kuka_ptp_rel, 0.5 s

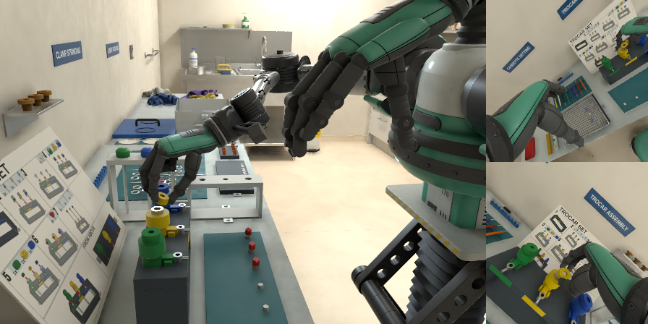R joints 89 40 -95 114 27 -61 78, 542 -22 195, 37 9 -92, 89 24 38, 17, tips 15 28 125, 25 59 126, 6 61 125, -11 43 56, -22 42 51. L joints 90 90 -44 138 95 -94 48, 324 276 377, 0 0 -100, -100 0 0, 96, tips 15 12 123, 21 -106 124, 4 -106 125, -13 -107 122, -28 -104 102. Torso joints 344. Base. Camera 476 653 483, -11 -94 -32, -99 11 2

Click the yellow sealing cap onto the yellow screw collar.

R: PTP_REL {A1 -0.63, A2 -0.40, A3 -0.47, A4 -0.90, A5 -0.90, A6 1.29, A7 -0.58}
R: GRIP(5.0)
L: PTP_REL {A1 -0.03, A2 -0.02, A3 -0.04, A4 -0.05, A5 -0.05, A6 0.02, A7 -0.03}
